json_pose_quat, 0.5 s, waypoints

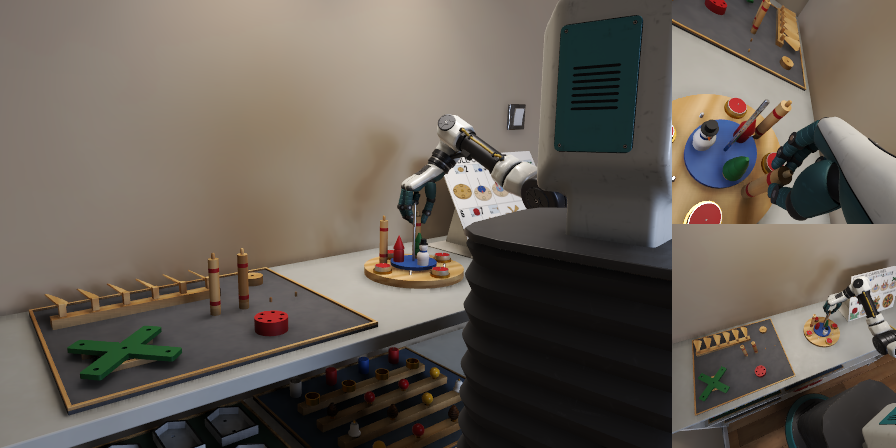R 549 -312 945, 0 2 -100, 51 86 2, 13, tips 15 33 124, 24 61 125, 6 61 125, -10 40 65, -21 39 59. Base. Camera -259 782 1205, 70 -69 -20, -70 -71 0
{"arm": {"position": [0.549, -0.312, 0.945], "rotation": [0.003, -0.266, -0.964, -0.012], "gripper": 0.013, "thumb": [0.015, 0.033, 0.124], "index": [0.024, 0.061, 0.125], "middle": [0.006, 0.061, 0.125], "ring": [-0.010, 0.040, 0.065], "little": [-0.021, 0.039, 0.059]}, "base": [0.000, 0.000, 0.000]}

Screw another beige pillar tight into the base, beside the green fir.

{"arm": {"position": [0.549, -0.311, 0.946], "rotation": [0.008, -0.492, -0.871, -0.011], "gripper": 0.000, "thumb": [0.015, 0.042, 0.122], "index": [0.023, 0.056, 0.124], "middle": [0.006, 0.057, 0.124], "ring": [-0.010, 0.040, 0.059], "little": [-0.020, 0.040, 0.055]}, "base": [0.000, 0.000, -0.001]}
